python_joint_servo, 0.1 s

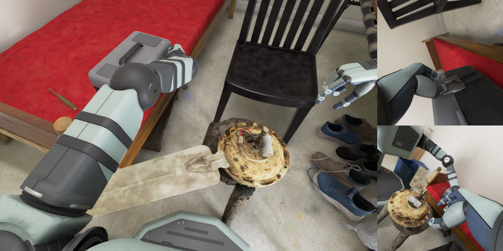R joints 137 46 25 77 -14 -85 -81, 475 -257 254, -20 27 -94, -5 96 29, 22, tips 12 15 105, 12 63 106, 6 37 62, -9 34 55. L joints 102 -10 12 46 38 12 -50, 761 214 104, 38 75 -55, -92 37 -12, 1, tips 14 -34 103, 12 -58 105, 6 -38 52, -8 -36 47. Torso joints 281. Camera 124 11 599, 55 10 -83, 18 -98 0
right.servo_j([2.383, 0.811, 0.434, 1.347, -0.239, -1.481, -1.408])
right.gripper.move(0.022)
right.move_thumb(0.012, 0.015, 0.105)
right.move_index(0.012, 0.063, 0.106)
right.move_middle(0.006, 0.037, 0.062)
right.move_ring(-0.009, 0.034, 0.055)
left.servo_j([1.775, -0.170, 0.209, 0.806, 0.656, 0.216, -0.870])
left.gripper.move(0.001)
left.move_thumb(0.014, -0.034, 0.103)
left.move_index(0.012, -0.058, 0.105)
left.move_middle(0.006, -0.038, 0.052)
left.move_ring(-0.008, -0.036, 0.047)
torso.move(0.281)

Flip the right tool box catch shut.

right.move_thumb(0.013, 0.015, 0.105)
right.move_index(0.012, 0.064, 0.106)
right.move_middle(0.006, 0.037, 0.061)
left.servo_j([1.776, -0.171, 0.210, 0.812, 0.660, 0.214, -0.869])
left.gripper.move(0.002)
left.move_index(0.012, -0.059, 0.105)
